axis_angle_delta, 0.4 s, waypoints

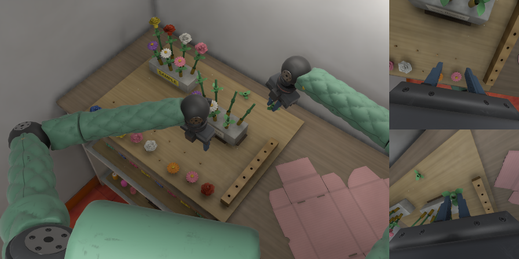R 864 -75 976, 6 18 -98, -60 -78 -18, 17. L 657 134 941, 9 -4 -100, -36 -93 1, 54. Base. Camera 6 -60 2017, 54 17 -83, 31 -95 0

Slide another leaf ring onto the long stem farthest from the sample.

right position: -4.0 3.4 7.1; rotation: 0.32 -0.19 0.93 17.3; gripper: 1.6
left position: -7.9 -0.1 -7.2; rotation: 0.43 0.90 0.01 5.2
base: 0.0 0.0 0.0
